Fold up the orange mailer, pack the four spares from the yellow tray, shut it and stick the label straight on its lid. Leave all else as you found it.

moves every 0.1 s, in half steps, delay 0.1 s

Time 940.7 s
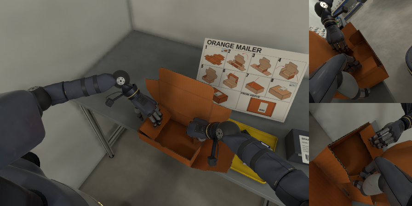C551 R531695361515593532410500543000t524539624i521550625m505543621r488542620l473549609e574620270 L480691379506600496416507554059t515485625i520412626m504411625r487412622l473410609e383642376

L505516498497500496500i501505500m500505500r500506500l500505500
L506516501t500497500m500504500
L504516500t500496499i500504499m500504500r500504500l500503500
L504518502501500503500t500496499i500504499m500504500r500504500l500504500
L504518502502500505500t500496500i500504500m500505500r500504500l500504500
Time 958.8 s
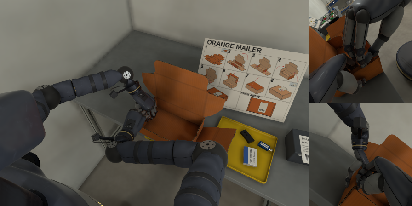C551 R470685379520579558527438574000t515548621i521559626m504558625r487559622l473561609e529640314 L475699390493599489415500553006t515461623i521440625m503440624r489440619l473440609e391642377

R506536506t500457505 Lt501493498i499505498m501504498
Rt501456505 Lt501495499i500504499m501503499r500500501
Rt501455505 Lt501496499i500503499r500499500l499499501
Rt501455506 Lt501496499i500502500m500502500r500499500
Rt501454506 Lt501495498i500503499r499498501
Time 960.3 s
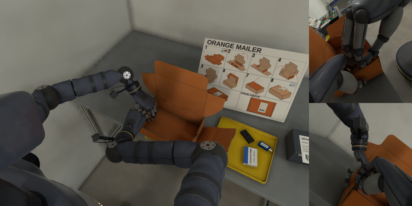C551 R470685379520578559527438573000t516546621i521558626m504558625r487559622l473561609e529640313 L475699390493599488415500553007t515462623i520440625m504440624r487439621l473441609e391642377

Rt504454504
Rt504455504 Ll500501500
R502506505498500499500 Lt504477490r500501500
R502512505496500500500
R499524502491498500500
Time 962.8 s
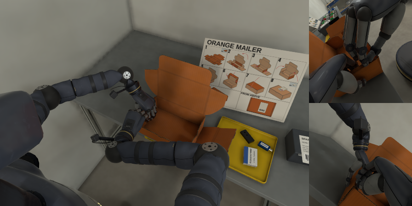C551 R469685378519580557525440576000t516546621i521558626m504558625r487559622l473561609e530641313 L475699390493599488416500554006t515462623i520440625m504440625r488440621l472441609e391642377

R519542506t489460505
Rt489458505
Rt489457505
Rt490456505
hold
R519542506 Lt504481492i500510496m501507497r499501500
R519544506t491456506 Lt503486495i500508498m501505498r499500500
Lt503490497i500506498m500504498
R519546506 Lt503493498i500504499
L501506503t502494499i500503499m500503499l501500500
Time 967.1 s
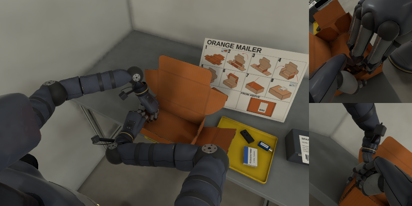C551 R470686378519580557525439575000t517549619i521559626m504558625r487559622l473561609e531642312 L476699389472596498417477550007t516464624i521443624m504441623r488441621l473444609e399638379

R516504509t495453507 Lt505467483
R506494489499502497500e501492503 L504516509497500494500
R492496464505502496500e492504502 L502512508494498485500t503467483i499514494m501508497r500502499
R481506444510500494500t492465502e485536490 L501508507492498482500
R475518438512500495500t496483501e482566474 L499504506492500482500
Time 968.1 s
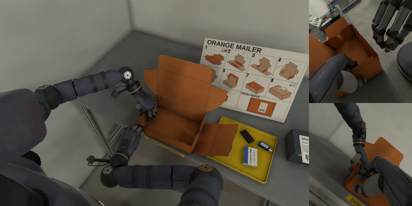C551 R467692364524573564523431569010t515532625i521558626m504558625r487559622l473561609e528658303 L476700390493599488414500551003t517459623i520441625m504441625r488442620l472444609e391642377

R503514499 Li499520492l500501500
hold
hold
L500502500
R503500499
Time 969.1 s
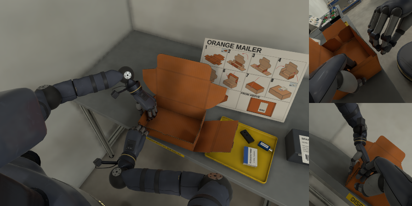C551 R470693366518571568518430569008t515535625i521558626m504558625r487559622l473561609e533661297 L476699390493599488414500552003t516459623i517441625m504442625r488442620l472444609e391642377

R512498520502496501500
R511500522
R509502521m500504502
R506504517
R505504512m500507503
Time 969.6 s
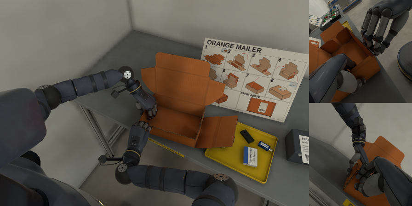C551 R473692370516570569517429568006t515535625i521558626m504555624r487558621l473561609e537659296 L476699391493599488414500551003t515460623i516441624m503443624r488443620l472444609e391642377

Rm500506502
hold
Rm500507502 Li504521491r500501500l500501500
hold
R502500501m500508503
R509484484496492500500m500508503
R520464468493484501500m500508503
R537440470485480503500e578438483
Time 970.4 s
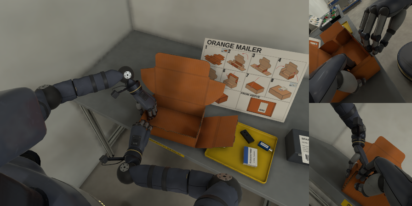C551 R474690368514572568514430570010t515535625i521558626m504562627r487558622l473561609e539658296 L476699391493599488414500551003t515460623i516441624m503443624r488444620l472445609e391642377

R549424486477480501500t500498500i500502500m500500499r500502500l500502500e587412486
R554436502473476499500m500497498e584402480
R555460512474472497500t500497500i500504500m500499498r500504500l500504500e576404469
R557478517475472495500m500500499
R558486518475472495500t500497500i500503500m500502500r500503500l500503500
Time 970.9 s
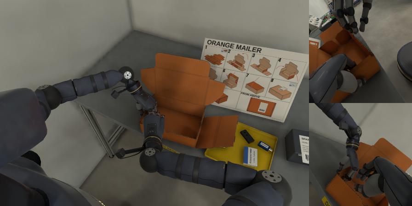C551 R487676366501584554497446584013t515533625i521561626m504562625r487562622l473564609e560637290 L476699390493599488414500551003t515460623i516442624m503443624r488444620l472445609e391642377

R557490520475470495500t500497500i500502500r500502500l500502500
R557492520475470495500t500496500i500503500m500503500r500503500l500503500 Lt503472486i504522490m501508496r500501500l500499500
R556490522475470495500i500503500r500503500l500503500e516392491
R555490521475470495500t501497500i500503500m500503500r500503500l500503500
R552492522476470494500t501497500i500503500m500503500r500503500l500503500
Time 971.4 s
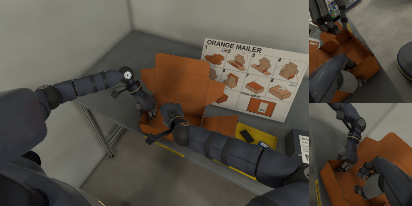C551 R502674370493594533471467590022t514528625i521565626m504565625r487566622l473568609e569612283 L476699390493599488414500551003t515460623i516442624m503443624r488445620l472444609e391642377

R548494520478470495500t500497500i500503500m500503500r500503500l500503500
R543492517485476494500
R533494514494482494500
R526500510497484494500
R527502508497482494500t500499500m500501500e462462523
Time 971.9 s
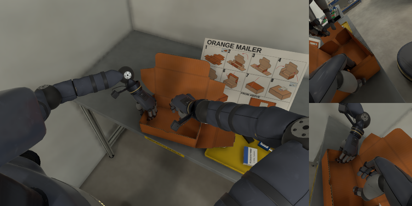C551 R513673374493598518450481584028t515525625i521569626m504569625r487569622l473571609e559582291 L476699390493599488414500552003t515460623i516442624m503443624r488445620l472444609e391642377

R532504508499476490500e481488514
R538510510501468487500i500501500r500501500l500501500e496508507
R543510510504466484500e503516506
R544510511506466485500e506520506
R542508512506466485500e510524503
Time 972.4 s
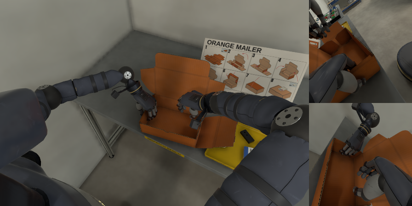C551 R523674377499598518428487568030t515525625i521569626m504569625r487570622l473572609e555579294 L476699390493599488414500552003t515460623i516442624m503443624r488445620l472444609e391642377

R540510511506464485500t500499500m500501500r500501500e514536503
R542510512506466485500e516538500
R543510512505466487500e515542502
R543508512503466486500e515548502
R540508511503468486500e512544500
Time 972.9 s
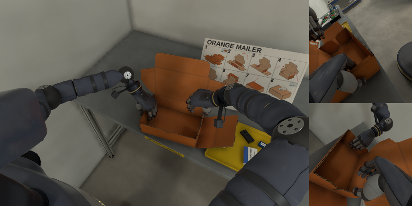C551 R534677380505597524409495541031t515524625i521570626m504570625r487571622l473572609e558587295 L476699390493599488414500551003t515460623i516442624m503443624r488445620l472444609e391642377

R525506505503480490500
R510502503
hold
hold
hold
hold
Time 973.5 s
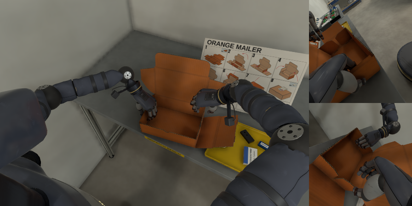C551 R539678381508596526404500529031t515524625i521570626m504570625r487571622l473572609e560594295 L476699390493599488414500551003t515460623i516442624m503443624r488445620l472444609e391642377

R497536501500498500500e505534503
R496570500500496500500e509568505
R496574498e508570502
R498552499e503546504 Lt503473486i504521490r500501500l501501500
R498528499
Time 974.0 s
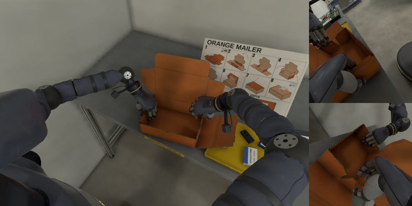C551 R538690381507596526404500528031t515524625i521570626m504570625r487571622l473572609e561604296 L476700390493599488414500551003t516460623i516442624m503443624r488445620l472444609e391642377

hold
hold
Rt500503500i500497500m500496500r500496500l499497500
Rt501506499m500499500
Rt500503500m500497500
Rt500506498i500497499l500499500
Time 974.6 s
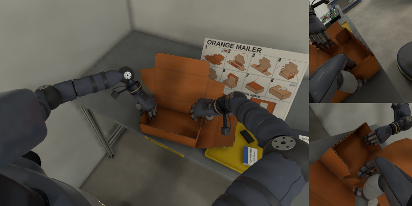C551 R538692381507596526404500528027t515526625i521568626m504568625r487568622l472570609e561606296 L476700390493599488414500552003t516460623i516442624m503443624r488445620l473445609e391642377

R499500502t500503500i500496500m500496500r500496500l500496500
Rt500502500i500498500m500499500
R497502501t501510498i500494499m500497499
Rt500501500i500498500m500499500
Rt501510497i500494498m500496499
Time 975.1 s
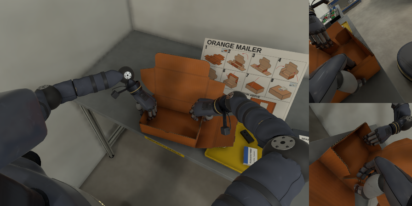C551 R538692381507596526404500528017t515532624i521563625m504565625r487564622l472566609e561607296 L476700390493599488414500552003t516460623i516442624m503443624r488445620l473445609e391642377

Rt501515494i500491497m500494498
Rm500494498r500496500l500495500
Rt502518492i499489496m500494498r500494500l500494500
Rt503521490i499486495m500494498
R497498501t503521490i499485494m500495498r500496500l500497500
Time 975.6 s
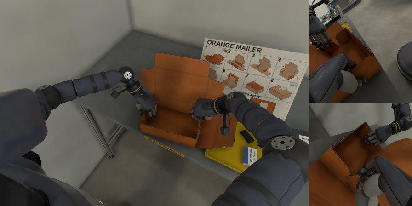C551 R538692381507596526404500528000t516543620i521557624m504558623r487560622l472562609e561607296 L476700390493599488414500552003t516460623i516442624m503443624r488445620l473445609e391642377

Rt502521490i499483493m500496499r500497500l500497500
R497500501t502521489i499482493m500495499r500497500
R498502499t502522489i500481493l500497500 Lt502473487r500501500
R496506491503502499500i501480492m501494498r500498500
R494510481505504498500t503523488i500479491r500498500l500497500
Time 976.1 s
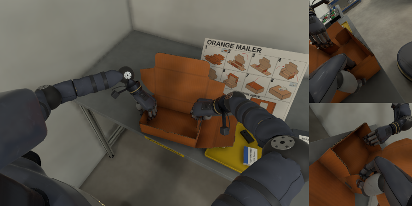C551 R537692381507596526404500528000t516544621i520557625m504555623r487555622l472557609e561607296 L476700390493599488414500552003t516460623i516442624m503443624r488445620l473445609e391642377

R491514475506506497500t502525487m500494498r500497500
R492514473506506497500 L500502500501500503500
R491514475505506498500 L504504500506498510500
R492518477503504499500 L508508502513498518500
R495518484500502500500 L511510501517498523500
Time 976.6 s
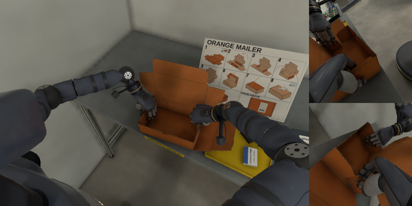C551 R535694376511594532406500533000t516544621i521556625m504554623r487552622l472554609e565604291 L476700390490599489414496551003t515461623i516443624m504443624r487445621l473445609e392642377

L511512504517498523500t503472486i503518492m500507497
L511516504516496525500
L511518506516496525500t504469485m500505498
L511520506516498525500e540482506
L510520508517498523500t505465483i503511496m501505499r501502499e539486503
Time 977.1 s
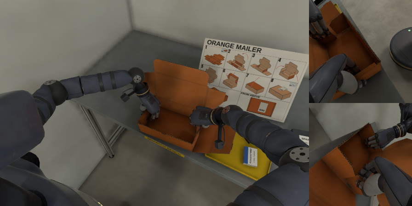C551 R535694374512594533406499535000t516543621i521556625m503553623r487552622l472554609e566604289 L477700390468594505417469547004t515465624i517446622m503445623r487445620l473445609e402637379

L510520508512498516500e527492501
Le516500500
hold
R497518496497498501500
hold
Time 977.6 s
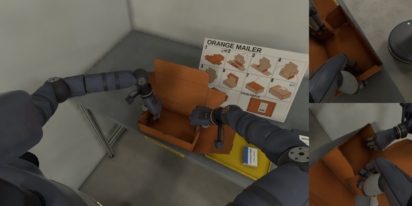C551 R535694374512594533406499535000t516543621i521556625m504553623r487552622l472554609e566604289 L478700391463593509418463544005t517465624i520446622m504443624r488445620l473445609e403636380

hold
R500512496t502519491i499484493m501497498
R502506496t500507497i500494498m500499499
R503500499t500499500i500501500m500501500r500501500l500501500
R504496500496500500500
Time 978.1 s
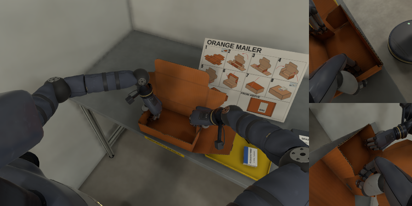C551 R535694373512594533406499535000t516543622i520557625m504553623r487552622l472554609e566604289 L478700391463593509418463544005t517465624i520446622m503443624r488445620l473445609e403636380

R501496489486506504500t500499500i500502500m500502500r500503500l500503500
R495500479476512510500t500498500i500502500m500503500r500504500l500504500
R492502473473512512500t500491501i500508500m500509501r501508499l499511500e498494504
R491502470470510513500t499492501i500505500m500506501r500510500l500507500e500500500
R492498468470510513500t499490501i500505500m500508501r500511500l500509500e504502493
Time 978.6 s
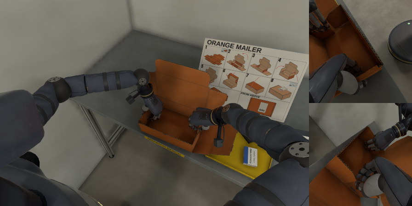C551 R533693368508598519408499540006t516538622i520561625m504558623r487556621l472560609e565601290 L479700391463593509418463545005t517465624i520446622m503443624r488445620l473445609e404635380

R490496472473508512500t500499501i501496500m500499501r500501500l501499500e504504493
R492498482482504508500t502505500i500497500m501500501e504510497 Lm501508496r500502499
R496500495t504517496i500493498m501496499r500494500l500495500e502510501
R496500503t506526491i499489496m501494498r500496500l500496500
Rt507533485i499485494m500491496r500497500
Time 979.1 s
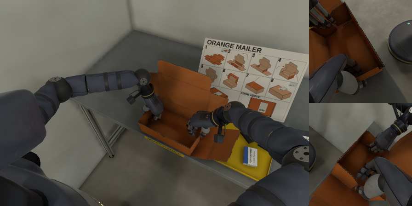C551 R531692362500600500411500545012t511534623i521561625m504562625r488561621l473563610e566602289 L479700391463593509419463545006t516464624i520446622m504442624r488442621l473445609e404635380

R496500503t506524488 Lr500502499
R498502504t506519490i500486494m500495498r500498500l500498500
R500506504t505515492i500490496r500498500l500498500
R501512507i500489496m500493498r500498500l500497500
R501514507t502487507i500509503m500501502r500497500l500496500
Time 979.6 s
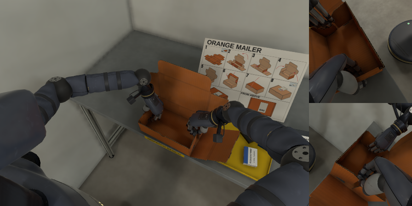C551 R531692362500600500411500545000t513552617i521553622m504557623r488557621l473559610e566603289 L479700391463592509419463545006t516464624i520446622m504441624r488442620l473445609e404635380

R500514509t502489507m500499502r500496500l500495500
R501514510t502491506m500498501r500496500
R502514508t502498503i500503501m500496501r500497500
R503512506m500495500r500498500
Rm500495500
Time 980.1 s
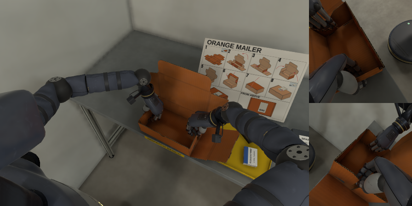C551 R530695363500600500411500545000t515545624i521562625m504555625r488552621l473553610e565605291 L479700391463593509419463545006t516464624i520446622m504441624r488442620l473444609e404635380

Rt501511496i500493498m500497498r500501500l500501500
R503502504t503524488i500485495m501494496r500501500 L503502504500500500500
Rt504533480i499480492m501491494l500500499
Rt504529482i499483493m501492496r500499500l500499500 L501504503
Rt504525484i499483493
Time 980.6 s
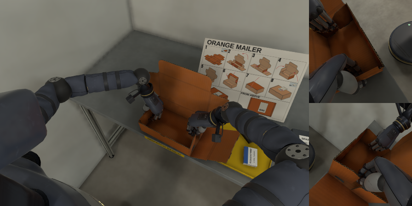C551 R530696364500600500411500545000t516552622i521559625m504551624r488552621l473554609e565605291 L480700391465593508418466546005t516464624i520445623m504441624r488442621l473444609e403636380

Rt504523484i499483493
Rt502518488i499487495m500495497
Rt501509494i498492497m500497499 L499506502
Rt500501498i499496499m500499500 L499512502
Rt499493502i499501501m500502502 L500514500
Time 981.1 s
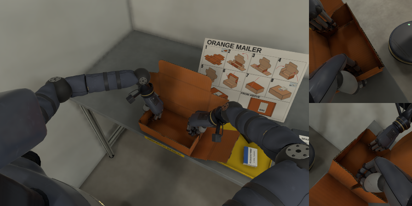C551 R531695364500600500411500545000t516553620i523559625m504550623r488551621l473553610e565605291 L480700391465593508418465546006t516464624i520445623m504441624r488442621l473444609e404636380

Rt498493501i500502501 L500516500
Rt498494501 L499518502
hold
Ri500499499 L499520502
Rt499498501i499499500m500501500
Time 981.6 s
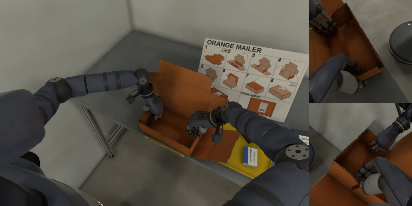C551 R530695364500600500411500545000t516547621i522561626m504551625r488551621l473553610e565605291 L480700391465593508418465546005t516464624i520445623m504442624r488442620l473444609e404636379

Rt499501500i499497499
Rt500515494i499491497m500496498
Rt502526486i499484493m501493496
Rt501520490i499488495m501494497
R503504504t498489504i500498502m500499501
Rt498488504i500499502
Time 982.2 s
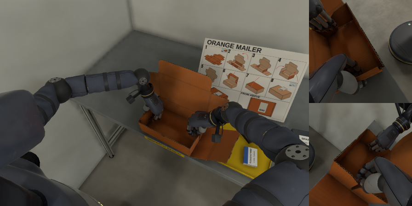C551 R530695364500600500411500545000t515553619i522558625m504551625r488551621l473553610e565605291 L480700391465593508418465546005t516464624i520446622m504442624r488442620l473444609e404636379

Ri500496501
Rt498492501i500497499
R504504502t498495500i499496498m500499499
hold
hold
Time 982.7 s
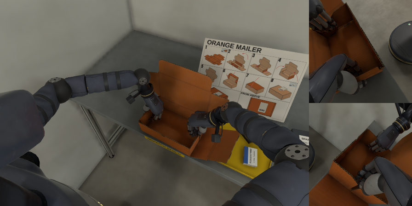C551 R530695364500600500411500545000t515545621i522555626m504550625r488551621l473553610e565605291 L480700391465593508418465546005t516464624i520446622m504442624r488442620l473444609e404636379

hold
R506466501499510502500
R507434499499518502500
R506440497500516500500t498496501i500501500m500503500r500502500l500502500e512456475
R506474494t498492502i500504500m500507500r500506500l500505500
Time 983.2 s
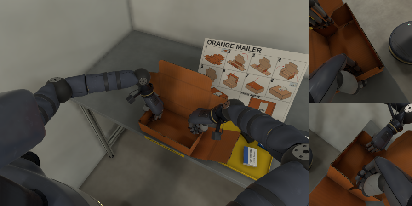C551 R531688363500600501414500551000t514543621i521554625m504549625r488551621l473553610e566599288 L480700391465593508418465546005t516464624i520446622m504442624r488442620l473444609e404636379

R509494496t498485502i500510500m500513500r500510500l500509500
R512500495t500491502i500506501m500509501l499508500
R510502494t501487501i500511501m500513501r500509500l500510500
R510502494i500508500m500509500r500510500l500508500
Rm500507500l500508500
